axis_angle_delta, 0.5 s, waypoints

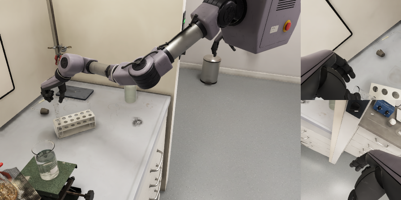R 319 -246 272, -42 -17 -89, 76 47 -45, 96, tips 15 -12 123, 26 105 124, 5 106 125, -16 106 122, -40 102 103. L 444 736 208, 0 4 -100, -76 -64 -3, 31, tips 15 -23 124, 23 -70 125, 5 -70 125, -11 -40 66, -27 -38 59. Base. Camera -573 984 822, 67 -52 -53, -59 -80 3

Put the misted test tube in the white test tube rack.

right position: 0.0 0.0 0.0; rotation: -0.36 -0.89 -0.28 0.1
left position: 4.5 -5.3 5.1; rotation: -0.92 0.39 -0.09 0.2; gripper: 3.2; thumb: 0.0 0.0 0.0; index: 0.0 0.0 0.0; middle: 0.0 -0.1 -0.1; ring: 0.0 0.0 0.0; little: 0.0 0.0 0.0
base: 0.0 0.0 0.0
